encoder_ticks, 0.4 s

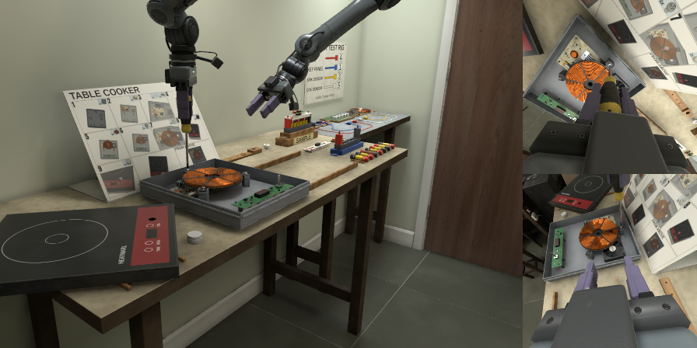R joints 48 12 -89 41 -26 31 29, 518 37 991, 6 84 -54, 100 -7 0, 46. L joints 50 17 -44 32 -66 -43 114, 582 264 1006, 0 0 -100, 58 -82 0, 31. Torso joints 731. Base. Camera -270 1019 1195, 59 -75 -30, -78 -62 2
2589,2183,1034,2520,1749,2405,2381,46,2618,2240,1546,2407,1302,1564,3347,31,731,0,0,2048

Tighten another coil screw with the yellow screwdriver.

2589,2183,1034,2520,1749,2405,2381,46,2626,2230,1526,2378,1318,1584,3271,0,731,0,0,2048
